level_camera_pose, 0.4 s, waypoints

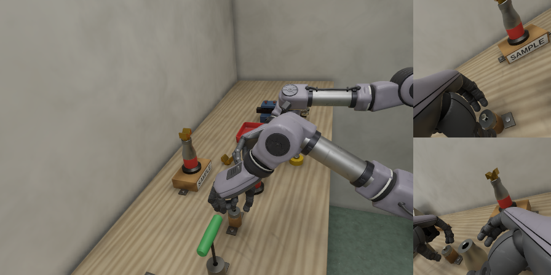R 73 449 617, -17 45 -88, -98 1 19, 50, tips 15 14 124, 23 80 126, 5 78 125, -11 40 66, -27 38 59. L 8 466 478, 0 100 0, 98 0 -18, 38, tips 15 -20 124, 23 -72 125, 5 -72 125, -11 -40 66, -27 -38 59. Base. Camera 522, -6 49 87, 99 13 0
R518612404483545412402501519050t500500500i500500500m500500500r500500500l500500500 L502617369500600500598500482038t500500500i500500500m500500500r500500500l500500500 B500500500

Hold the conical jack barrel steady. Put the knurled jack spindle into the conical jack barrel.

R518614401483545412402501519038t500506500i499491500m500496500l500500501 L502620369500600500598500482023t500493500i500508500m500508500l500500499
